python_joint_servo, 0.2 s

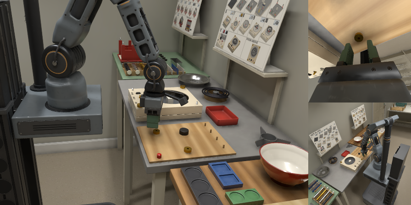R joints 21 20 135 0 25 -3, 356 -117 56, 1 0 -100, -31 -95 0, 39. Torso joints 547. Base. Camera 178 -964 501, 19 90 -40, 98 -19 5
arm.servo_j([0.374, 0.349, 2.351, -0.001, 0.435, -0.061])
arm.gripper.move(0.039)
torso.move(0.547)
base.move(0.000, 0.000, 0.000)

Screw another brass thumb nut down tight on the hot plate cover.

arm.servo_j([0.372, 0.423, 2.319, -0.001, 0.394, -0.058])
